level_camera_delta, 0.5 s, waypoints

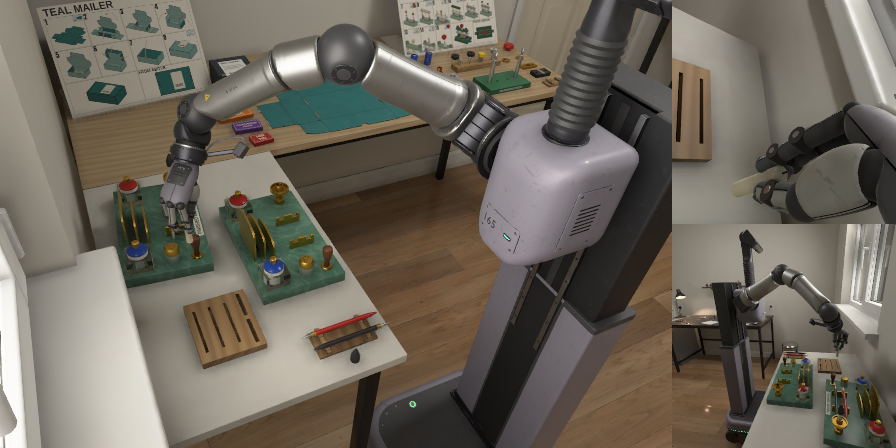R -234 683 774, -1 100 0, -31 0 -95, 4, tips 11 30 105, 21 46 106, 5 48 105, -8 35 51. Base. Camera 854, 4 65 76, 100 -6 0

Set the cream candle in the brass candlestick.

R566508617500456499496t502507498i498495498m500497498 B500500500
